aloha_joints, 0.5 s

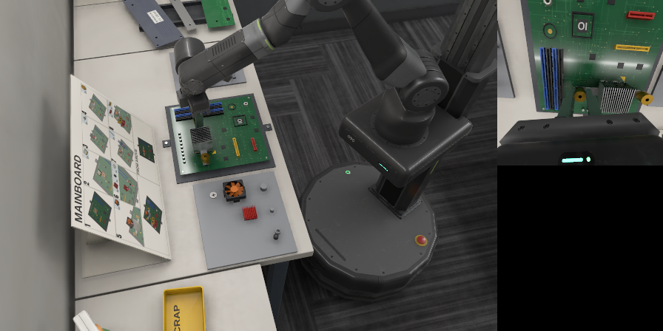R joints 29 49 72 0 59 167, 531 -335 895, 0 0 -100, 28 96 0, 22. Torso joints 449. Base. Camera 948 420 1882, -36 -45 -82, -79 61 1
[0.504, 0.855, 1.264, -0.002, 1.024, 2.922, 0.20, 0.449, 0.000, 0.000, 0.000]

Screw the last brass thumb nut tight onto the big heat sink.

[0.504, 0.854, 1.268, -0.001, 1.013, 2.717, 0.33, 0.449, 0.000, 0.000, 0.000]
